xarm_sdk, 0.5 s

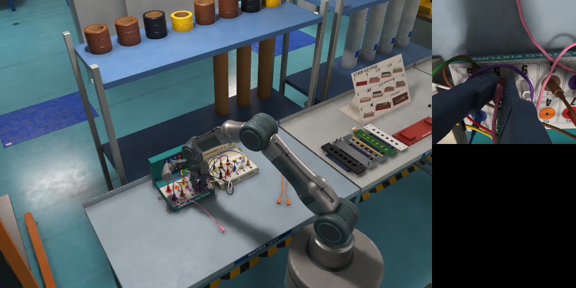R 655 200 64, 8 -3 -100, 39 92 0, 11. Base. Camera -483 817 1347, 65 -42 -63, -57 -82 -3
arm.set_servo_cartesian([655.0, 199.7, 64.3, 179.7, 5.1, 157.2])
arm.set_gripper_position(100)
base.move(0.0, 0.0, 0.0)

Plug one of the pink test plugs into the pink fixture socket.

arm.set_servo_cartesian([654.4, 198.2, 41.9, 179.9, 5.0, 157.2])
arm.set_gripper_position(3)
base.move(0.0, 0.1, 0.0)
